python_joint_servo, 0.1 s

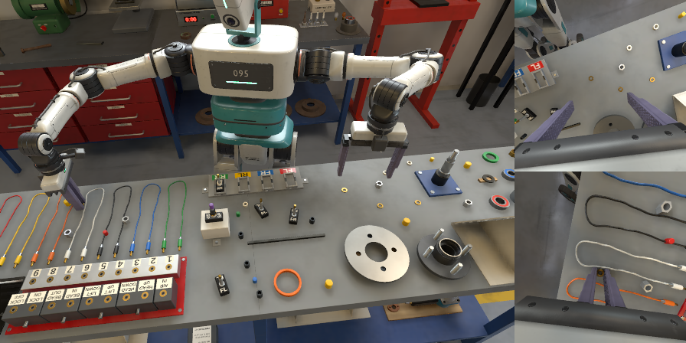R joints 81 64 -81 73 86 -89 76, 501 -490 12, 0 0 -100, 93 37 0, 17. L joints 134 80 -118 114 -77 101 -142, 362 397 142, 0 0 -100, -7 100 0, 128. Torso joints 352. Base. Camera 1007 204 797, -67 -13 -73, -16 99 -3
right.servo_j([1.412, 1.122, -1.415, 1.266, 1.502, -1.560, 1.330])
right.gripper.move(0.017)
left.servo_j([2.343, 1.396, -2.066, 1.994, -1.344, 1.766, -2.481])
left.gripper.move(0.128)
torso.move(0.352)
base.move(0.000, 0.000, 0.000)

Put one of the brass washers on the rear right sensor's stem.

right.gripper.move(0.000)
